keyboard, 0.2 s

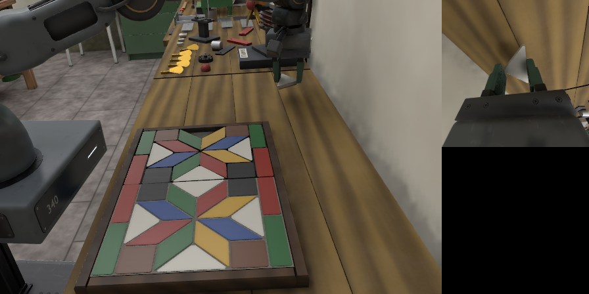R 140 315 867, 1 100 0, -96 1 26, 40. Camera 365, -3 50 87, 100 6 0

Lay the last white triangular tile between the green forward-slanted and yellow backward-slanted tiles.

> a20 r3 s20 e8 x6
